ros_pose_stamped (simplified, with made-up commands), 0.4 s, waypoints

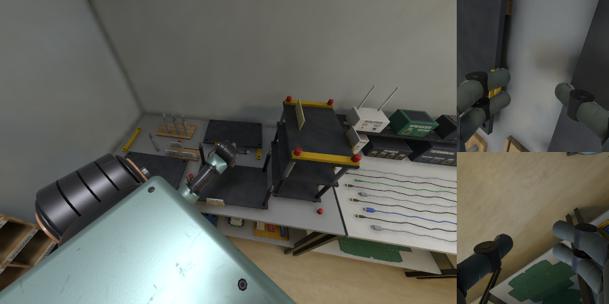R 227 -302 812, 9 -15 -98, 21 97 -12, 36, tips 0 -27 145, 12 26 147, -12 26 147. L 515 360 909, 53 30 -79, -59 -55 -60, 40, tips 0 29 145, 12 -28 146, -12 -28 146. Base. Head 40 50. Camera 110 49 1542, 49 41 -77, 64 -77 0
right_pose: {position: {x: 0.2266, y: -0.3020, z: 0.8117}, orientation: {x: 0.102, y: 0.991, z: -0.068, w: 0.055}}
right_gripper: {position: 0.0359}
right_thumb: {thumb_x: 0.0000, thumb_y: -0.0271, thumb_z: 0.1454}
right_index: {index_x: 0.0115, index_y: 0.0258, index_z: 0.1465}
right_middle: {middle_x: -0.0115, middle_y: 0.0258, middle_z: 0.1465}
left_pose: {position: {x: 0.5154, y: 0.3605, z: 0.9086}, orientation: {x: -0.860, y: 0.397, z: -0.188, w: 0.260}}
left_gripper: {position: 0.0402}
left_thumb: {thumb_x: 0.0000, thumb_y: 0.0292, thumb_z: 0.1453}
left_index: {index_x: 0.0115, index_y: -0.0281, index_z: 0.1462}
left_middle: {middle_x: -0.0115, middle_y: -0.0282, middle_z: 0.1461}
base: {forward: 0.0000, left: 0.0000, turn_left: 0.000}
head: {pan: 0.698, tilt: 0.874}

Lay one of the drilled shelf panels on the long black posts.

right_pose: {position: {x: 0.2267, y: -0.3019, z: 0.8116}, orientation: {x: 0.102, y: 0.991, z: -0.069, w: 0.055}}
right_gripper: {position: 0.0363}
right_thumb: {thumb_x: 0.0000, thumb_y: -0.0274, thumb_z: 0.1455}
right_index: {index_x: 0.0115, index_y: 0.0263, index_z: 0.1466}
right_middle: {middle_x: -0.0115, middle_y: 0.0263, middle_z: 0.1466}
left_pose: {position: {x: 0.6092, y: 0.3891, z: 0.8736}, orientation: {x: -0.823, y: 0.379, z: -0.178, w: 0.383}}
left_gripper: {position: 0.0403}
left_index: {index_x: 0.0115, index_y: -0.0282, index_z: 0.1461}
left_middle: {middle_x: -0.0115, middle_y: -0.0283, middle_z: 0.1461}
base: {forward: 0.0001, left: -0.0001, turn_left: 0.000}
